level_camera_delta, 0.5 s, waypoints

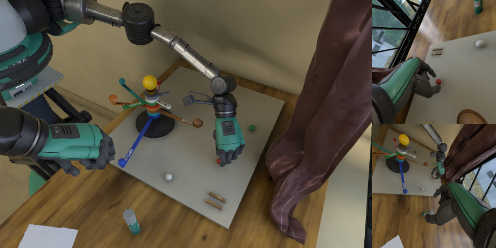R -187 408 268, 0 100 0, 86 0 50, 36, tips 15 12 124, 15 82 125, 6 43 74, -10 40 66, -22 39 59. L 104 605 415, 0 100 1, -15 -1 99, 13, tips 15 -27 124, 15 -67 125, 6 -43 74, -10 -40 66, -21 -39 59. Base. Camera 641, 0 74 68, 100 0 0

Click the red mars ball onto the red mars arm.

R500500500500500500501t500500500i501500500m500500499l500500500 L500512500500500500492t500494500i500507500m500499500r500500500l501500499 B500500500
